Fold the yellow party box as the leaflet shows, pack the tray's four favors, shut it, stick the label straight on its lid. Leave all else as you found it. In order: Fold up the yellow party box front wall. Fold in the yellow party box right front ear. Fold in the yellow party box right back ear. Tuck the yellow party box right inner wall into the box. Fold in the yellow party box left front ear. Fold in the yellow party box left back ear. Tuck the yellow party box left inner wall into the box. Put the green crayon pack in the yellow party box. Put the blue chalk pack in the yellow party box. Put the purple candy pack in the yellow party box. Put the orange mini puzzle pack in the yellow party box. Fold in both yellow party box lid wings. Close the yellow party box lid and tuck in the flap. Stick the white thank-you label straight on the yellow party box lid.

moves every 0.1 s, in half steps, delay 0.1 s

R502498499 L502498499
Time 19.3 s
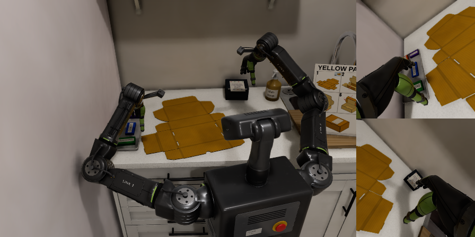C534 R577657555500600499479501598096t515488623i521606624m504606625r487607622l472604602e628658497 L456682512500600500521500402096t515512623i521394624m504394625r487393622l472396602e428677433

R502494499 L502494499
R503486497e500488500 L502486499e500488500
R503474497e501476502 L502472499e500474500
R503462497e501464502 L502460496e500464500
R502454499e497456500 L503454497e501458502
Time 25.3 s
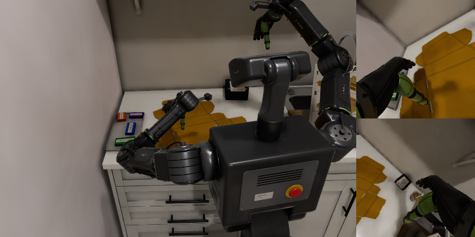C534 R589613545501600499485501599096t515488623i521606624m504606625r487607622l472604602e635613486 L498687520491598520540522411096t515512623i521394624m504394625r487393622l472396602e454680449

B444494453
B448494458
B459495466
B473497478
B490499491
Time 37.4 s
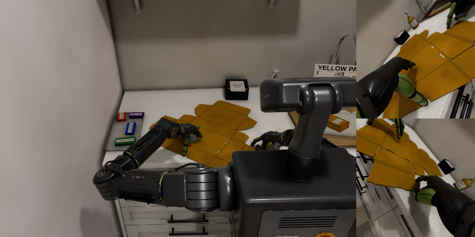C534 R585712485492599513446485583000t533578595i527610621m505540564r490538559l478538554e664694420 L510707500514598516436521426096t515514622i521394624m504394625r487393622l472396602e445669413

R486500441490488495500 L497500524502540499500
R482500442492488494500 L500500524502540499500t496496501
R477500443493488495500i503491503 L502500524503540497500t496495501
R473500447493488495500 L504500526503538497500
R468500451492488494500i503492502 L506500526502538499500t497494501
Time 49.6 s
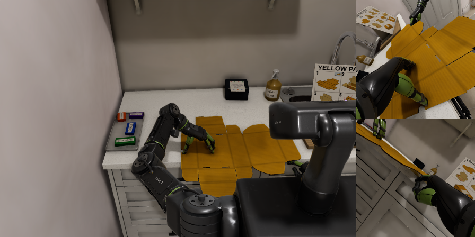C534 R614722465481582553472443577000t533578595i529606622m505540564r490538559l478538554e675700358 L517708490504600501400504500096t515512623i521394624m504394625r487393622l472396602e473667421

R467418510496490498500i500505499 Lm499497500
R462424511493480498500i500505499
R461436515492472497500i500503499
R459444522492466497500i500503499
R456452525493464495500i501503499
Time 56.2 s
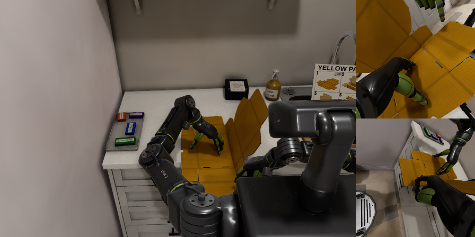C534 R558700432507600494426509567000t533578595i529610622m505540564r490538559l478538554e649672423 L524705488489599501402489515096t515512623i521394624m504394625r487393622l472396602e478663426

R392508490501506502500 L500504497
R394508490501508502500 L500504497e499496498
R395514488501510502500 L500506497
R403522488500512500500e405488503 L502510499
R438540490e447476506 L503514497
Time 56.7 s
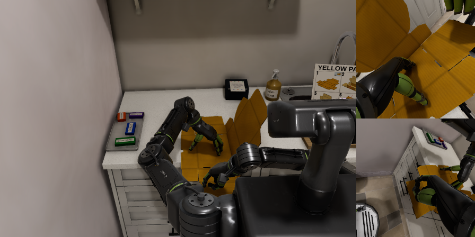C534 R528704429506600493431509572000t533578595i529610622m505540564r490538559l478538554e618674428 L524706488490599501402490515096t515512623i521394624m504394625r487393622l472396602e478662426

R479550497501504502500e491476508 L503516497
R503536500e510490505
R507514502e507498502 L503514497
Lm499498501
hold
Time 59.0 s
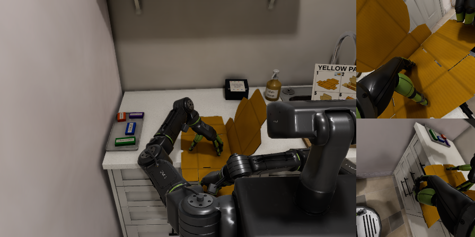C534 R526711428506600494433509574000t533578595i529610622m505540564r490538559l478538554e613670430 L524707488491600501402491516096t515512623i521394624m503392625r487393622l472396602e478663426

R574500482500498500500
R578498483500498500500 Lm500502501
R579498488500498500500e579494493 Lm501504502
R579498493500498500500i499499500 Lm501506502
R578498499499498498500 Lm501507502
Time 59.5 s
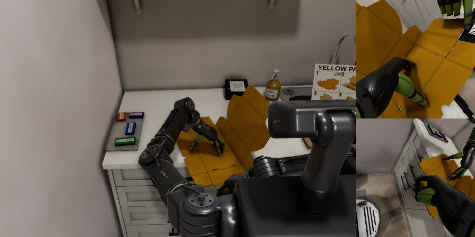C534 R548712424506600494431508572000t533578595i530610621m505540564r490538559l478538554e636670428 L524707488491600502402491515096t515512623i521394624m502387624r487393622l472396602e478663426

R579498506499498498500i498499500 Lm502508502
R577500513500498500500i498500500 Lm502508502
R577500519500498500500 Lm502508502
R575500523 Lm502507502
R572498528500498500500e580474461 Lm502506501
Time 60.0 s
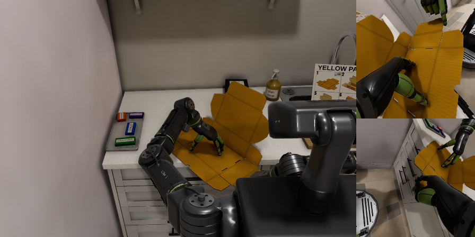C534 R566712427506600494430508571000t533578595i529610621m505540564r490538559l478538554e655668422 L524707488491600502402491515096t515512623i521394624m503393625r487393622l472396602e478663426

R569498531i498500500 Lm502506501
R567498538499498498500
R563500543
R560500549500498500500
R557498551i498500501 Lm501503501
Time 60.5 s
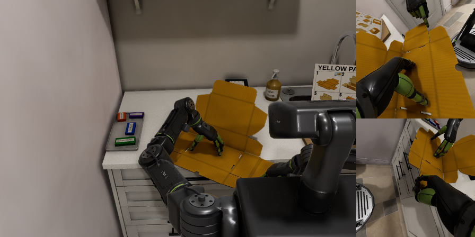C534 R584712437506600494428509569000t533578595i529610621m505540564r490538559l478538554e673662411 L524707488491600502402491515096t515512623i521394624m504396625r487393622l472396602e478663426

R554498557500498500500 Lm501502501
R547498555i498499501
R530500535 Lm501501501
R510500512 Lm501500501
hold
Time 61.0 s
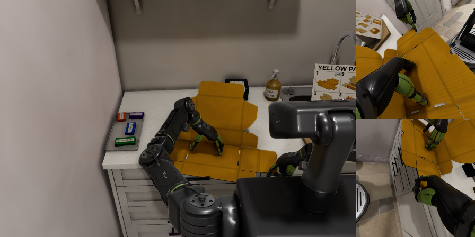C534 R596712449506600494427509568000t533578595i529610622m505540564r490538559l478538554e680659405 L525707488491600502402491515096t515512623i521394624m504396625r487393622l472396602e478663426

hold
R490510485508502506500i499500499 L496500495m501500501
R480522470516504515500 L499494496
R477526461518506518500 L499488496m501500500
R476524460520506520500i501501500 L499482496
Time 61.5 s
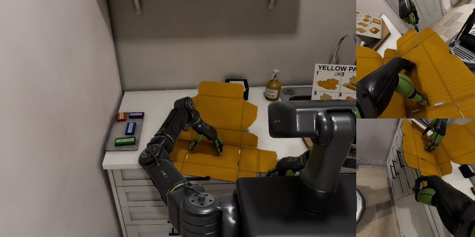C534 R593715446499600501428499569000t533578595i527609621m505540564r490538559l478538554e681661402 L524706488490600501402490515096t515512623i521394624m505395626r487393622l472396602e478663426

R477524461520506520500 L499480496m499499499
R474524464518506518500 L499484498
R466524466518510518500 L494494505500496494500
R456522467521512519500 L489504509500494487500
R454520468523516517500e475574471 L485512510498492486500
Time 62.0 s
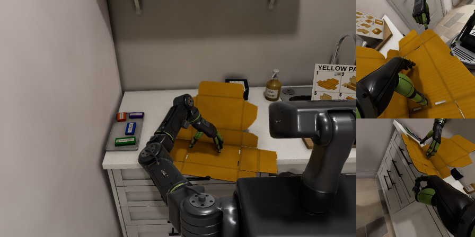C534 R585722437483597519435475572000t533578595i528610621m505540564r490538559l478538554e683673392 L524703489492600501401492514096t515512623i521394624m504394625r487393622l472396602e478661426

R450518469523516517500 L485512510500492487500
R440516483523516517500 L490514506499494490500
R429516497521516516500 L494516502499496493500
R420512511520516512500 L498516501
R411510519520516512500e401578501 L499520498
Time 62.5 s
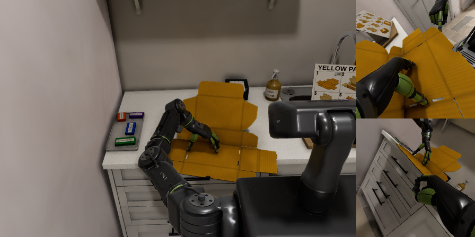C534 R568727434473588540451452573000t533578595i528610621m505540564r490538559l478538554e671695385 L521707491502600500400502508096t515512623i521394624m504394625r487393622l472396602e478664425

R409510523520516512500e395568500 L499520498
R413510522518516511500e398558495 L497526497
R445506513511510507500e435534495 L500526497
Lm499499501
Lt501498501
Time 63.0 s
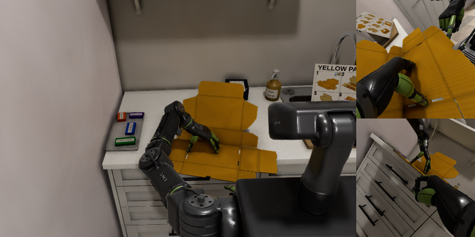C534 R548729439472579555464439570000t533578595i528610621m505540564r490538559l478538554e647712384 L521709491504600501400504508096t515514622i521394624m505394624r487393622l472396602e478665425

hold
Lt501497501
Lt500496501
R500500503 Lm498498501
R500502506
Lt500496502
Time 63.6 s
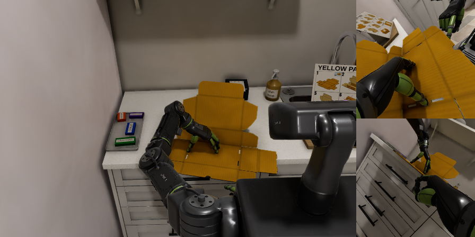C534 R549729439472579555464439570000t533578595i528610621m505540564r490538559l478538554e647712384 L521709491504600501400504509096t515514622i521394624m505395625r487393622l472396602e479665425

Lm498497502
hold
Lt501496501
R489500509504502502500 Lt501496501
R472502526510504505500
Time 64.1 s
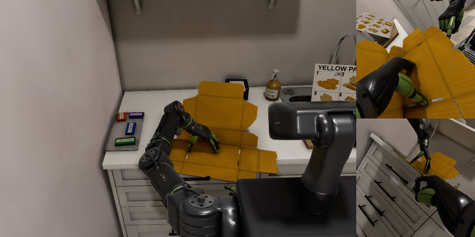C534 R548729439472579555464438570000t533578595i528610621m505540564r490538559l478538554e646712384 L521708491504600501400504509096t515513623i521394624m504394626r487393622l472396602e478665425

R457504539514506507500
R453504543514508507500 Lt501495502
R464490531507506505500 Lm497497500
R485468516496504498500e475496524
R498452504486504493500e485490529
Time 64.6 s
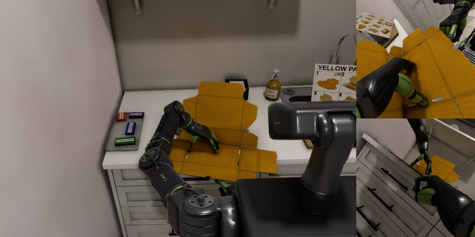C534 R538729448472572563471431566000t533578595i528610621m505540564r490538559l478538554e635715386 L521708491504600501400504509096t515513623i521394624m504394626r487393622l472396602e478665425

R500448497481506493500e477492525
R499446496477508491500e464492526
R499446496472510489500e452492530
R499448498470512489500e444488532 Lm498498500
R500450503468512490500i501504498
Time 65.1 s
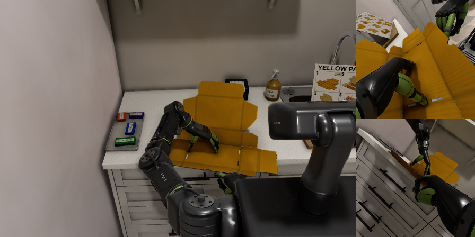C534 R538717447481584551471446579000t533578595i528606623m505540564r490538559l478538554e627713393 L521709491504600501400504509096t515512623i521394624m504393625r487393622l472396602e478665425

R501450510468512490500
R502452514468510490500i501506497e439470542
R501454520469512492500i500508497e446458554
R502456524472514492500i500508497e456450559
R503462531476514494500e466446556
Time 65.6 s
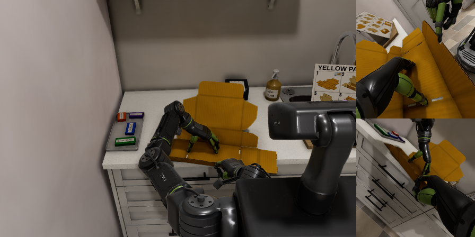C534 R538705448494597523478476594000t533578595i529607622m505540564r490538559l478538554e610703406 L521709491504600501400503509096t515512623i521394624m504393625r487393622l472396602e479665425

R505468540485514497500i500507497e480448551 Lt502495502
R509480548492514499500e500456543
R513492555i500509496e516462537 Lm499499501
R516506555e530468532
R517518551i499510496e532480522 L499526496
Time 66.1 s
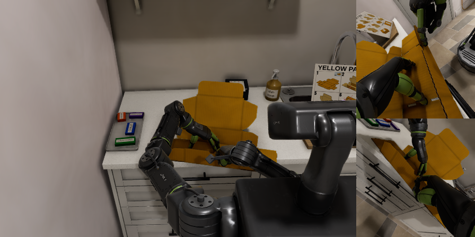C534 R539700457498599513486487598000t533578595i529606622m505540564r490538559l478538554e609694415 L521709491503600501400503509096t515512623i521394624m502393625r487393622l472396602e479665425

R514518541
Lm501500501
Lt502496501
hold
Ri499507498 Lm502501501
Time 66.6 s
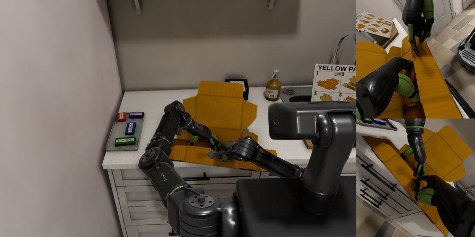C534 R541702464498599514486486598000t533578595i529609621m505540564r490538559l478538554e613691418 L521709491503600502400503508096t515512623i521394624m502392625r487393622l472396602e479665425

hold
Ri498507498 Lm502502502
Ri499508497
R507506508 Lm502502502
Ri499508497 Lm503502501
Lm503503501
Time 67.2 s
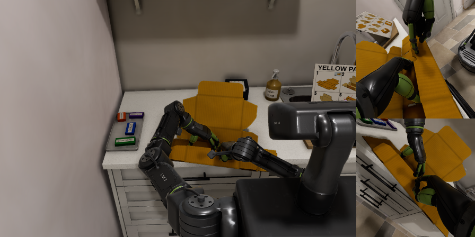C534 R541702464497599514486485598000t533578595i529609622m505540564r490538559l478538554e613691418 L521709492504600502400504508096t515512623i521394624m503392625r487393622l472396602e478665425

Ri499508496
Ri499508496
hold
Lm503503501
hold
Lt502495502m503504502
Lt502494502
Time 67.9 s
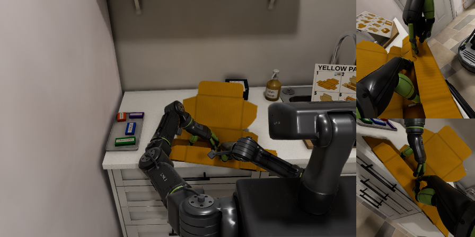C534 R541702464497599515486485598000t533578595i529610621m505540564r490538559l478538554e613692418 L521709492504600502400503508096t515512623i521394624m504393625r487393622l472396602e478665425

Lm503504502
hold
Lt502494502
Lm503505501
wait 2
R507492486499498498500
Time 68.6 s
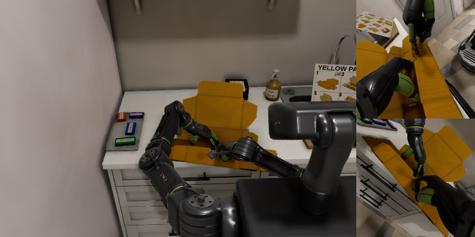C534 R541702464497599515486485598000t533578595i529610621m505540564r490538559l478538554e613692418 L521709492504600502400504508096t515512623i521394624m504393625r487393622l472396602e479665425

R506470455499490498500i498507497
R505464448499488498500i498505498
R504478468499492498500
Lm502505502
Ri500501500
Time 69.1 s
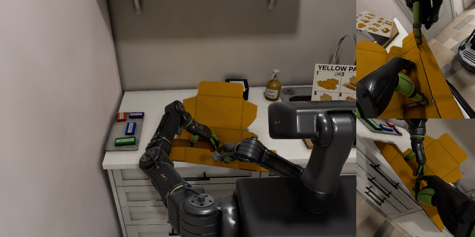C534 R541697456497599514479486597000t533578595i528616619m505540564r490538559l478538554e614692418 L522709492503600501400503508096t516512623i521394624m505393625r487393622l472396602e479665425

R503500500i500498501 Lt500494502
Ri500497501
R505500496500498500500i500496501e508496503 Lm501506502
R516500476498488501500i500497501e535490510
R529498454497476500500i500498501e563480515 Lt500494502
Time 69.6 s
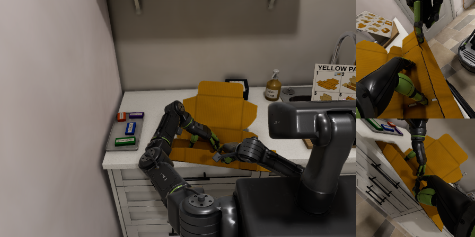C534 R542697455497599514477486596000t533578595i528612620m505540564r490538559l478538554e614691418 L521709492504600501400504508096t516512623i521394624m504393625r487393622l472396602e478665425

R537500445497470500500i501498501e578472517
R535502446497470500500e577470513 Lt500494501
R524502466497480500500e548480507
R508500488
Lt500493502
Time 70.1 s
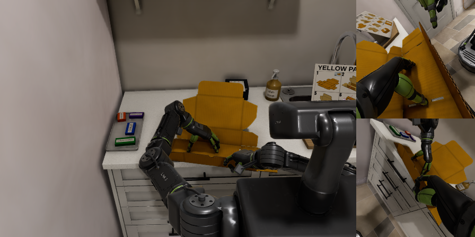C534 R549698444494599511457487589000t533578595i529610621m505540564r490538559l478538554e631685421 L522709492504600501400504508096t515513622i521394624m504394625r487393622l472396602e478665425

hold
hold
R502498499 Lt499492502m501506501
R518498500499492498500
R548498501499480498500 Lt499491502
R574498503497470497500
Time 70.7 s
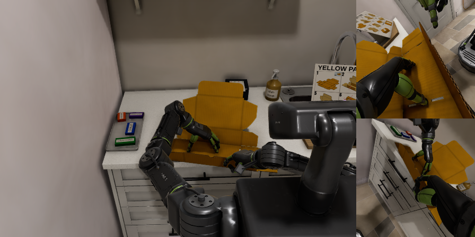C534 R551698444495599510453488587000t533578595i529610621m505540564r490538559l478538554e638685420 L522709492503600501400503508096t515513623i521394624m504393625r487393622l472396602e479665425

R581498502497466497500
R581498502496466498500 Lt499492502
R579498503496466498500 Lt499493501
R570500505497468497500 Lt499494501m502506502
R557508509500472497500 Lt499495501
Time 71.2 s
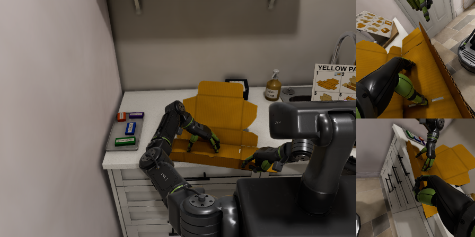C534 R570697444494600506430491571000t533578595i529610621m505540564r490538559l478538554e659681412 L522709492503600501400503508096t515513622i521394624m504393625r487393622l472396602e478665425

R540520516502478496500 Lm502507503
R520532520505484496500
R505540525507488496500
R498544525510490497500e502508493
R502530530510492494500
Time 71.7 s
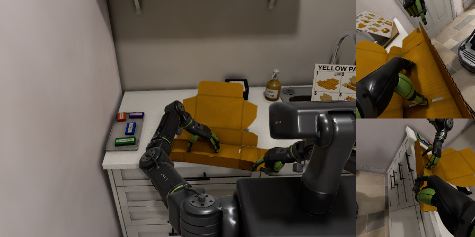C534 R580705450497599510417492556000t533578595i529610621m505540564r490538559l478538554e669680405 L522708492504600501400504508096t515513622i521394624m504393626r487393622l472396602e478665425

R511506535509494492500
R515490542505494496500
R513488546499494498500
R505488549492492499500i499500500
R495490549487490500500
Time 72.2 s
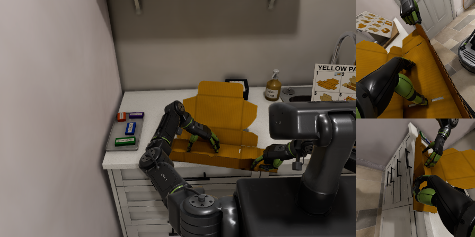C534 R583706459500599514414493551000t533578595i530610621m505540564r490538559l478538554e669678407 L522708492504600501400504508096t515513622i521394624m504393626r487393622l472396602e478665425

R486490549487490500500
R475490545486490502500 Lm501507501
R467488539487490500500i498501500
R461488531493490498500
R457488524497488497500i499502499
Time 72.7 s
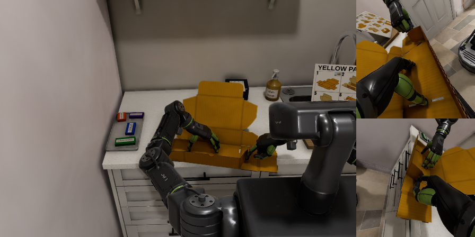C534 R578704471499600501409498542000t533578595i529609622m505540564r490538559l478538554e658674417 L522709492504600501400503508096t515513622i521394624m504394625r487393622l472396602e478665425

R453492516500488497500
R450496506500488500500 Lt498495501
R451500498500490500500
R462502493500492500500
R480500496i501503499
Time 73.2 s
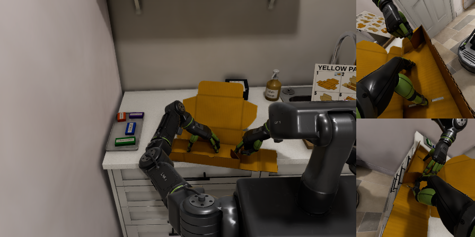C534 R566703475500600499405500533000t533578595i528609622m505540564r490538559l478538554e646672424 L522709492503600501400503508096t515513622i521394624m504394625r487393622l472396602e478665425

hold
Lm502507502
Ri501501499
hold
hold
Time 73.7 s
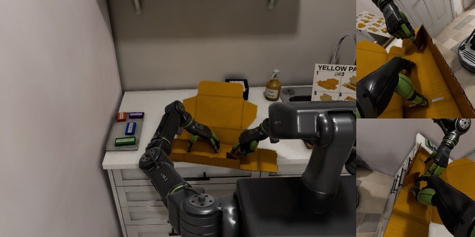C534 R564703474500600500405500531000t533578595i528611621m505540564r490538559l478538554e644672425 L522709492503600501400503508096t515513622i521394624m504394625r487393622l472396602e478665425

R500500497i501500500
Lm502507503
R499500498i501499501
Ri501499501
hold
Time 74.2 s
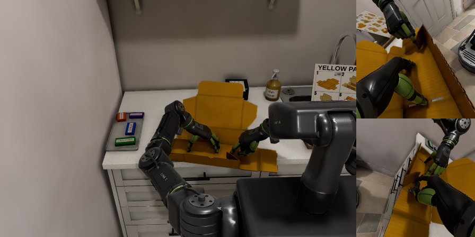C534 R564703474500600500405500531000t533578595i529611621m505540564r490538559l478538554e644673425 L522708492504600501400504508096t515513622i521394624m504393626r487393622l472396602e478665425

hold
hold
R544496515500496500500
R587496531500492500500 Lm501507501
R611496537
R610498533
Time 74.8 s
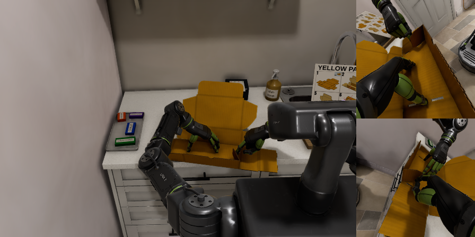C534 R572702477500600500404500528000t533578595i529610621m505540564r490538559l478538554e649672423 L522708492504600501400504508096t515512622i521394624m504393626r487393622l472396602e478665425

R608500528500504500500i499500500e551488477
R601500532500508500500e544484481
R569502549
R532504568 Lt498495501
R512506579
